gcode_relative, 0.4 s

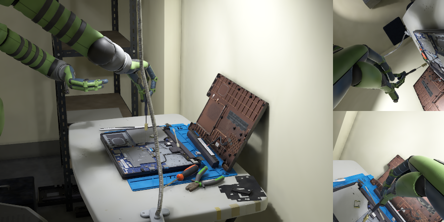R 646 -343 193, 31 19 -93, 79 50 36, 1, tips 17 33 147, 24 48 142, 6 50 141. L 532 -168 201, 90 -43 0, 43 90 1, 26, tips 15 -20 147, 23 -62 144, 7 -62 144. Camera 354 -1687 597, 25 92 -31, 97 -26 0

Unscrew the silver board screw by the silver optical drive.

T1 G91 G1 X0.1 Y-0.8 Z-1.0 A0.3 B0.3 C7.6 S0.0
T2 G91 G1 X0.0 Y0.0 Z0.0 A0.0 B0.0 C0.0 S26.7
